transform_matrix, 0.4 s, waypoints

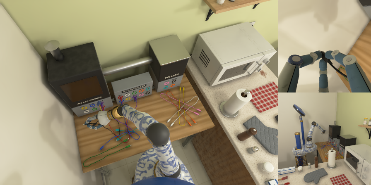R 454 368 321, 13 91 -40, -5 -39 -92, 10, tips 0 -16 147, 12 3 146, -11 2 146. Base. Camera 9 180 1335, 47 -15 -87, -32 -95 -1
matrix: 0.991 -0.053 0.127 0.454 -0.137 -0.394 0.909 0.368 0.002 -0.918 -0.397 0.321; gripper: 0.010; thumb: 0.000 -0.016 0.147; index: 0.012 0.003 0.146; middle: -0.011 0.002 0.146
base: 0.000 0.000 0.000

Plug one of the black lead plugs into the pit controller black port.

matrix: 0.994 -0.025 0.104 0.455 -0.107 -0.249 0.963 0.366 0.002 -0.968 -0.251 0.423; gripper: 0.000; index: -0.004 0.002 0.140; middle: 0.005 0.001 0.138
